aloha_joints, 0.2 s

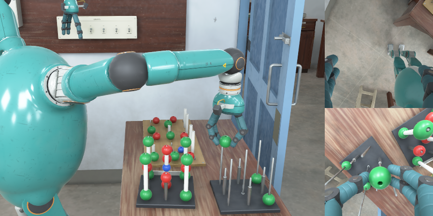R joints 81 116 -76 93 110 -87 -115, 323 -591 194, 0 0 -100, -37 93 0, 28, tips 0 -22 145, 12 22 146, -12 22 147. L joints 15 134 24 105 -39 100 -58, 294 326 389, 0 0 -100, 0 -100 0, 126, tips 0 75 145, 12 -74 147, -12 -74 147. Torso joints 478. Base. Camera -439 -1275 657, 58 74 -34, 79 -61 1
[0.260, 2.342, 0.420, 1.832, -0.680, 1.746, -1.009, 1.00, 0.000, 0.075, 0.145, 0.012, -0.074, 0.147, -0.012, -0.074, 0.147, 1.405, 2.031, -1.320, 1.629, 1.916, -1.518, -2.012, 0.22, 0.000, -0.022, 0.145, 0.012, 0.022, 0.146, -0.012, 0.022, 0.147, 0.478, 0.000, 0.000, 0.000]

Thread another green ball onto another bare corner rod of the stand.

[0.260, 2.342, 0.419, 1.832, -0.681, 1.747, -1.009, 1.00, 0.000, 0.075, 0.145, 0.012, -0.074, 0.147, -0.012, -0.074, 0.147, 1.381, 2.045, -1.337, 1.541, 1.920, -1.514, -2.120, 0.10, 0.000, -0.015, 0.143, 0.012, 0.016, 0.145, -0.012, 0.015, 0.145, 0.478, 0.000, 0.000, 0.000]
